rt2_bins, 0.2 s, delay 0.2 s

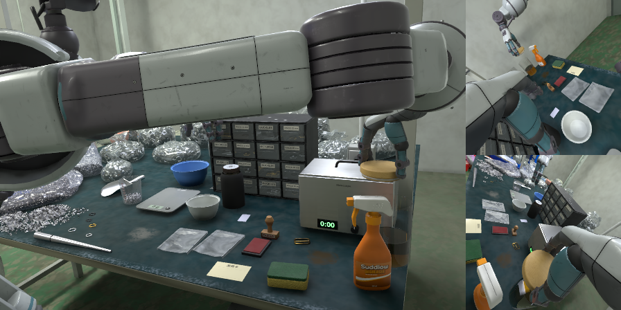R 812 -113 999, -1 1 -100, -11 99 1, 91, tips 21 5 154, 30 118 157, 6 116 154. L 496 420 1019, -1 0 -100, -43 90 1, 119, tips 21 14 152, 30 -128 154, 6 -130 154. Camera 210 -842 1293, 29 92 -27, 95 -32 -7

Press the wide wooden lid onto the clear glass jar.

0 131 129 127 128 128 130 92 128 128 128 128 128 128 128 128 128 128 128 128 128 128 128 0 128 128 128 128 128 128 128 128 128
